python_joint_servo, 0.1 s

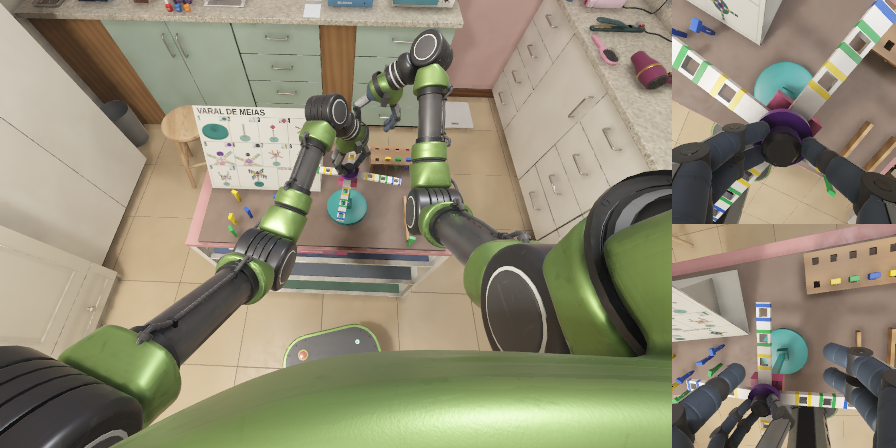R joints 13 36 84 50 -105 114, 675 -254 338, 9 13 -99, -29 -95 -15, 65, tips 0 -42 145, 12 41 147, -12 41 147. L joints -33 37 71 28 -80 135, 594 -168 261, 0 2 -100, 18 -98 -2, 26, tips 0 22 145, 12 -20 146, -12 -21 147. Torso joints 750. Base. Camera 96 -16 934, 43 -9 -90, -22 -98 0
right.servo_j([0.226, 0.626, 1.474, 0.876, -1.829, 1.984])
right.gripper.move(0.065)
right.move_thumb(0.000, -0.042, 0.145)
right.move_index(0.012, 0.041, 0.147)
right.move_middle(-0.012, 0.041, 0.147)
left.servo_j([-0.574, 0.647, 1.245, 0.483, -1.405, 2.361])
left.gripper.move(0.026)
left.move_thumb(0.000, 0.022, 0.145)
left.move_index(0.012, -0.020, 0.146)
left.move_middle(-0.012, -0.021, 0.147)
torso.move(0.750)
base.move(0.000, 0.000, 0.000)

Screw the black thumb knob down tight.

right.servo_j([0.227, 0.625, 1.476, 0.877, -1.830, 1.985])
right.gripper.move(0.066)
left.servo_j([-0.555, 0.690, 1.168, 0.609, -1.510, 2.116])
left.gripper.move(0.010)
left.move_thumb(0.000, 0.014, 0.143)
left.move_index(0.012, -0.014, 0.145)
left.move_middle(-0.012, -0.014, 0.145)
